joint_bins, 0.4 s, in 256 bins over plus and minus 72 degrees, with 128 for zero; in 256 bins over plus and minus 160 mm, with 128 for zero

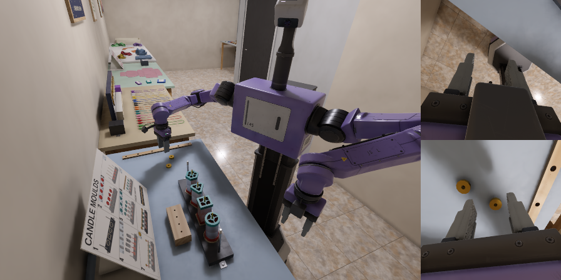R joints 135 120 41 126 30 117 -17, 328 -448 92, 1 1 -100, -13 -99 -1, 49. L joints 152 61 24 128 -49 -83 69, 399 279 188, 0 0 -100, -3 -100 0, 51. Torso joints 767. Base. Camera 872 341 718, -65 -55 -52, -66 75 3

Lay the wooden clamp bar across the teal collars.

127 138 133 110 126 122 126 134 128 128 128 128 128 128 128 140 128 128 128 128
